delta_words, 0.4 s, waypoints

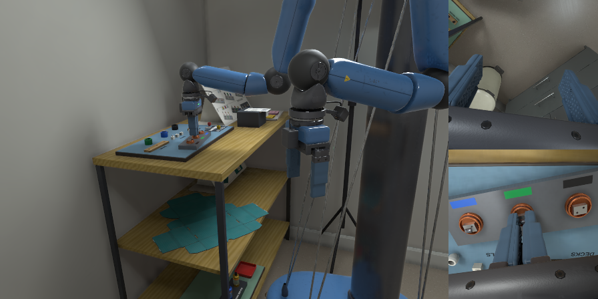R -131 284 1146, -1 100 0, -21 0 -98, 8. L 156 261 587, 0 100 0, 24 0 -97, 94. Base. Camera 1200, -1 30 95, 100 5 0

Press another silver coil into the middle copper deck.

R down 2 cw 1 open 15 L left 1 B500500500
